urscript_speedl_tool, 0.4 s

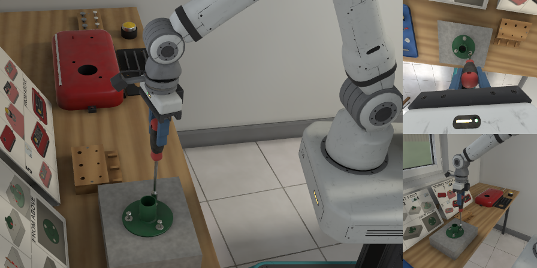R -33 785 965, -2 100 -1, -44 1 90, 31. Base. Camera 1065, 5 63 78, 100 -7 0

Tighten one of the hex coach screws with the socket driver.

speedl(in_tool([0.002, 0.007, 0.003, 0.02, 0.01, -2.12]), a=5)
rq_move(255)
set_base([0.000, 0.000, 0.000])
